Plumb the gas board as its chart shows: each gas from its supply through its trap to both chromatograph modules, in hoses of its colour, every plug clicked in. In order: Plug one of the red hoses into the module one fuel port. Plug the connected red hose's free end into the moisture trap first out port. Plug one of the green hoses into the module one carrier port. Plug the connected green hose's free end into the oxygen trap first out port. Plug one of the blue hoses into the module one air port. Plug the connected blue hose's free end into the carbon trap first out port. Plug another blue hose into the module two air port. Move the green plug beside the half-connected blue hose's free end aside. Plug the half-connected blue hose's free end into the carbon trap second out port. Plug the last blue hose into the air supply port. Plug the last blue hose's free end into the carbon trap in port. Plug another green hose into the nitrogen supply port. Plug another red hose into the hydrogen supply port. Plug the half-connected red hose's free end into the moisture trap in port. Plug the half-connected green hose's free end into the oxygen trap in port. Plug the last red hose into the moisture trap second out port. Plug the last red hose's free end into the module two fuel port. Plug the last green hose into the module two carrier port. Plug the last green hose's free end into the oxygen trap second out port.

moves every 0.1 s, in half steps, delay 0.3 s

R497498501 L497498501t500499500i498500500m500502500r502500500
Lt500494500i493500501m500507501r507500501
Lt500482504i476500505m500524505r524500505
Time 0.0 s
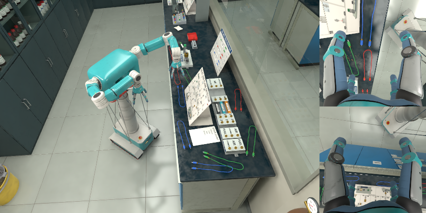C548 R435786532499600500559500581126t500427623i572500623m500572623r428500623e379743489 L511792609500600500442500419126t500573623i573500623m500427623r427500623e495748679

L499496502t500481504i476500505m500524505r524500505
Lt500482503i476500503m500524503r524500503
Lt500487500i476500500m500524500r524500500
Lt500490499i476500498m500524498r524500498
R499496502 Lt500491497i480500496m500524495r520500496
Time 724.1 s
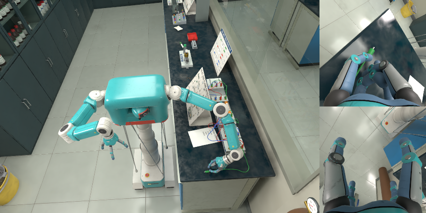C548 R409765410499600501600501504126t500427623i572500623m500572623r428500623e346742423 L558837406430571490430429490000t500482596i509500623m500517567r484500627e576759469

Li511500500r490500500
Lr490500500
Lr493500498
Lr497500498
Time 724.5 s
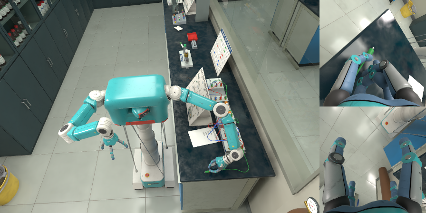C548 R409765410499600501600501504126t500427623i572500623m500572623r428500623e346742423 L558837406430571490430429490000t500482596i513500623m500517567r487500624e576759469

Lr498500499
hold
hold
hold
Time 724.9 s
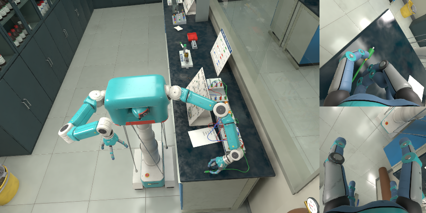C548 R409765410499600501600501504126t500427623i572500623m500572623r428500623e346742423 L558837406430571490430429490000t500482596i520500623m500517567r480500623e576760469

hold
L513496505
L523496507
L517496505
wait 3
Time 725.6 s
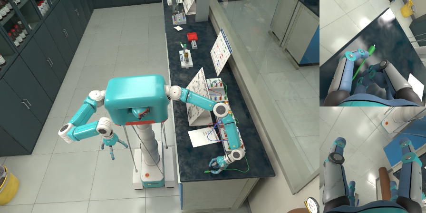C548 R409765410499600501600501504126t500427623i572500623m500572623r428500623e346742423 L562837407430571490430429490000t500482596i520500623m500517567r480500623e576760469

L493502497
L484506491
L484510491
L489512495
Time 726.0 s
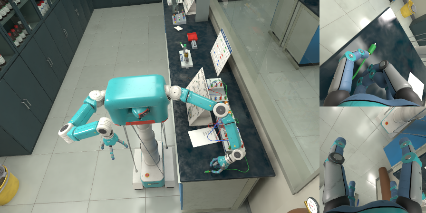C548 R409765410499600501600501504126t500427623i572500623m500572623r428500623e346742423 L561837407430571490430429490000t500482596i520500623m500517567r480500623e576760469

L494516500
L496518500
L498516499
L498514499
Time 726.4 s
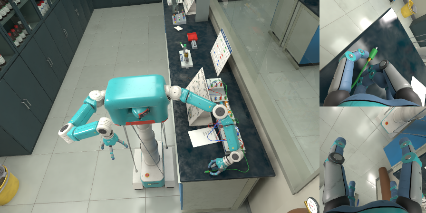C548 R409765410499600501600501504126t500427623i572500623m500572623r428500623e346742423 L559841405430571490430429490000t500482596i520500623m500517567r480500623e574763467

hold
hold
L500498504i502500501r500500501
Lr499500501
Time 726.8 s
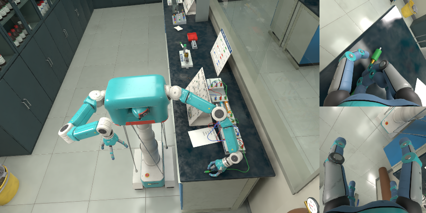C548 R409765410499600501600501504126t500427623i572500623m500572623r428500623e346742423 L558844405430571490430429490000t500482596i519500623m500516567r480500623e573765466

Li502500501
hold
Li502500501
hold
Li492500501r508500500
Li490500500r510500500
Lr510500500
L498500504500500500500i494500499r511500499
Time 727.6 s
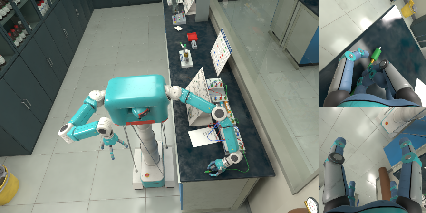C548 R409765410499600501600501504126t500427623i572500623m500572623r428500623e346742423 L558843405430571490430429490000t500482596i520500623m500517567r480500623e574765466

hold
Li497500500r509500498
Li495500500r508500497
hold
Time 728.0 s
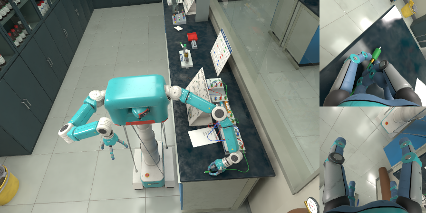C548 R409765410499600501600501504126t500427623i572500623m500572623r428500623e346742423 L558843405430571490430429490000t500482596i511500624m500517567r492500624e574765466

Lr506500496
Lr505500495
L499500502r502500496
hold
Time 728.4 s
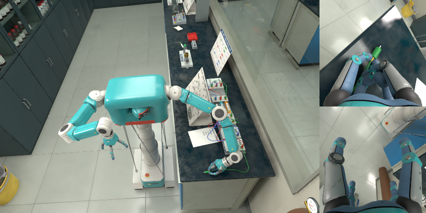C548 R409765410499600501600501504126t500427623i572500623m500572623r428500623e346742423 L558843405430571489430429490000t500482596i510500625m500517567r494500624e574765466

hold
L499500502
Li498500500r490500499
Li499500500
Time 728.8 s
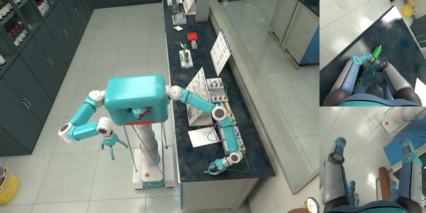C548 R409765410499600501600501504126t500427623i572500623m500572623r428500623e346742423 L558843405430571489430429490000t500482596i510500625m500516567r493500622e574765466

Li501500500r490500499
Li504500501r495500501
Li506500501r500500501
Li508500501r503500501
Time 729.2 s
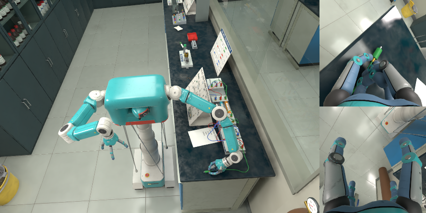C548 R409765410499600501600501504126t500427623i572500623m500572623r428500623e346742423 L558843405430571489430429490000t500482596i509500625m500517567r485500620e574765466

Li509500501
Li509500502
Li508500503
Li504500503
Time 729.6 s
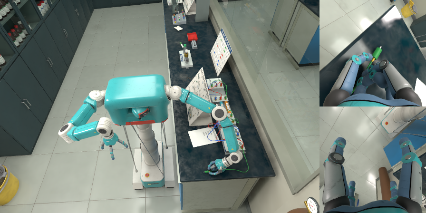C548 R409765410499600501600501504126t500427623i572500623m500572623r428500623e346742423 L558843405430571490430429490000t500482596i512500624m500517567r485500621e574765466

Li497500502
Li493500500
Li492500499
Li492500498
L497500501
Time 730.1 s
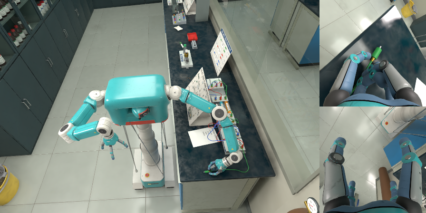C548 R409764410499600501600501504126t500427623i572500623m500572623r428500623e346742423 L558843405430571489430429490000t500482596i513500626m500517567r487500621e574765466

Li500500499
L498498499i506500500
Li510500500
Li510500500
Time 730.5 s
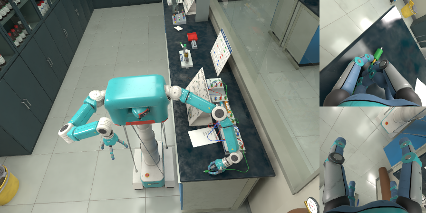C548 R409765410499600501600501504126t500427623i572500623m500572623r428500623e346742423 L558843405430571489430429490000t500482596i505500624m500517567r487500621e574765466

L499498502i513500501
Li505500501r506500501
Li493500501r509500500
Li489500500r507500501
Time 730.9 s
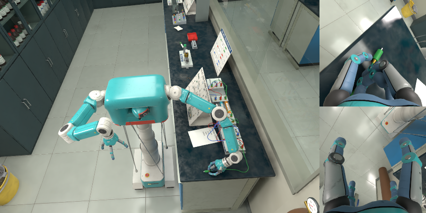C548 R409765410499600501600501504126t500427623i572500623m500572623r428500623e346742423 L558843405430571490430429490000t500482596i513500623m500516567r487500621e573765466

Li490500499r503500501
hold
Lr502500500
Lr503500499
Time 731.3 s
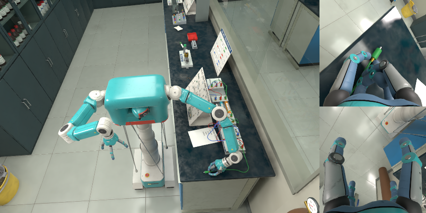C548 R409765410499600501600501504126t500427623i572500623m500572623r428500623e346742423 L558843404430571489430429490000t500482596i511500625m500517567r493500623e573765466

Lr505500498
Lr506500497
Lr507500496
hold
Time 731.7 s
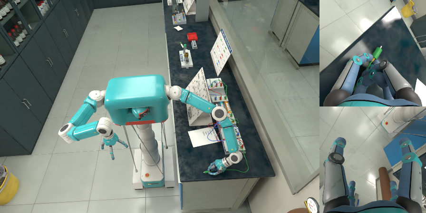C548 R409765410499600501600501504126t500427623i572500623m500572623r428500623e346742423 L558843404430571489430429490000t500482596i509500624m500516567r492500624e573765466

Lr507500495
hold
Lr507500495
L499496502
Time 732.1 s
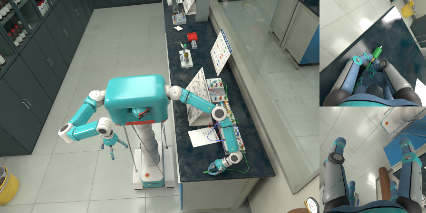C548 R409765410499600501600501504126t500427623i572500623m500572623r428500623e346742423 L558843405430571489430429490000t500482596i509500625m500517567r493500623e574765466

L499490502r508500496
L500480500r507500497
L500468500r505500499
L499466502r503500501
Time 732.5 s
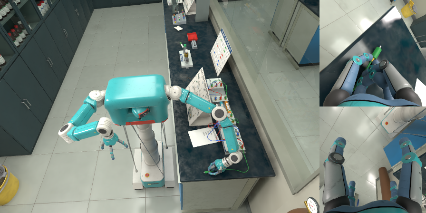C548 R409765410499600501600501504126t500427623i572500623m500572623r428500623e346742423 L558843405430571490430429490000t500482596i510500625m500517567r494500622e574764466

L499478502r500500502
L499490502r497500502
Lr497500500
hold
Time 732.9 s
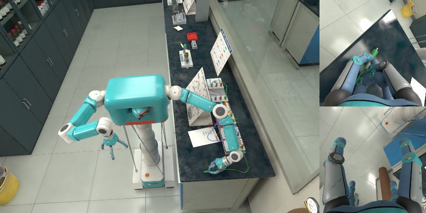C548 R409764410499600501600501504126t500427623i572500623m500572623r428500623e346742423 L558838405430571489430429490000t500482596i508500624m500516567r497500622e575761468

Li510500500r490500500
Lr490500500
Li510500500r490500500
Li508500500r491500500
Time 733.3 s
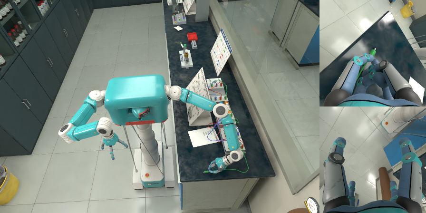C548 R409765410499600501600501504126t500427623i572500623m500572623r428500623e346742423 L558837405430571490430429490000t500482596i507500624m500517567r494500623e575760468

hold
Li503500500
hold
hold
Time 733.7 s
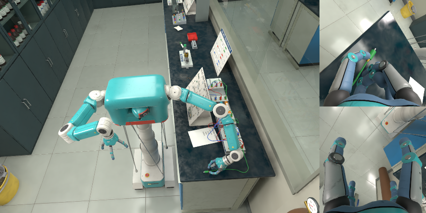C548 R409765410499600501600501504126t500427623i572500623m500572623r428500623e346742423 L558837405430571490430429490000t500482596i518500623m500516568r483500623e575760468

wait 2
L513496505e498494495
L525496508e498498495
L520496504e498504499
hold
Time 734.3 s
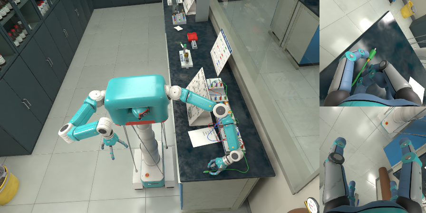C548 R409765410499600501600501504126t500427623i572500623m500572623r428500623e346742423 L558837405430571490430429490000t500482596i520500623m500516567r480500623e575760468

hold
hold
L488500502
L480504500
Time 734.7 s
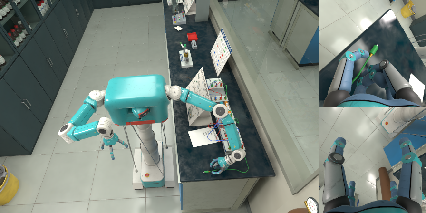C548 R409765410499600501600501504126t500427623i572500623m500572623r428500623e346742423 L561837405430571490430429490000t500482596i520500623m500517567r480500623e575760467

L482510501
L487516501
L491518501
L495518502
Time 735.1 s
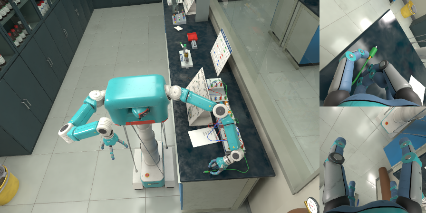C548 R409765410499600501600501504126t500427623i572500623m500572623r428500623e346742423 L558839405430571490430429490000t500482596i520500623m500516567r480500623e575761467

L497516501
L497512501
L499506502
hold
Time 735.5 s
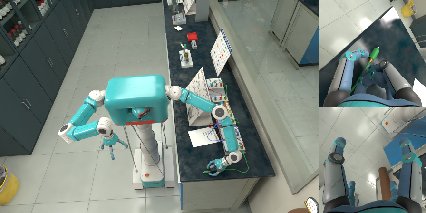C548 R409765410499600501600501504126t500427623i572500623m500572623r428500623e346742423 L557843405430571490430429490000t500482596i520500623m500517567r480500623e574764466

Li501500500
Li502500500
Lr501500501
L501498503i503500501
L501496503501502498500
Li501500501r500500501
Li499500500
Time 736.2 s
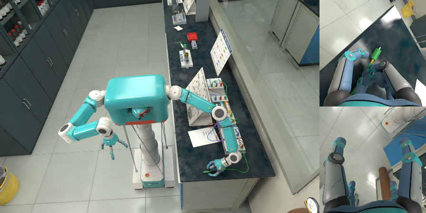C548 R409765410499600501600501504126t500427623i572500623m500572623r428500623e346742423 L557844405430570490430429490000t500482596i521500623m500517567r480500623e574764466

Li498500500r499500500
Li496500499r498500499
Li491500499
Li490500500r510500500
Li490500500r510500500
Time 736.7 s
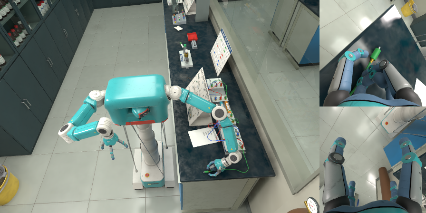C548 R409765410499600501600501504126t500427623i572500623m500572623r428500623e346742423 L557843405430571490430430490000t500482596i520500623m500517567r481500624e574764466

Li490500499r510500500
L500498500i492500499r510500499
Li496500499r510500499
Li498500500r510500499
